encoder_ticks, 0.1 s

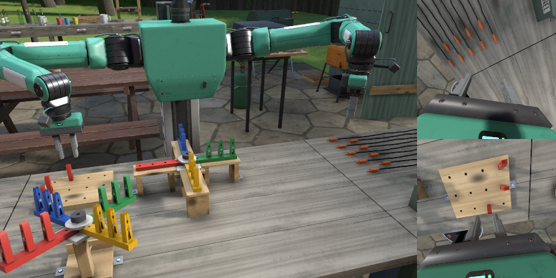R joints 111 82 -114 123 -90 85 41, 440 -422 110, 0 0 -100, -1 -100 0, 29. L joints 116 70 -111 101 -81 92 -100, 544 458 195, 0 0 -100, 78 -63 0, 68. Torso joints 570. Base. Camera 1353 -203 566, -87 21 -44, 24 97 -1
3309,2980,748,3444,1027,3019,2509,29,3366,2850,787,3198,1124,3095,916,68,570,0,0,2048

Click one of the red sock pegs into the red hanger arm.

3294,2988,742,3436,1010,3005,2495,29,3365,2850,786,3197,1124,3095,916,68,570,0,0,2048
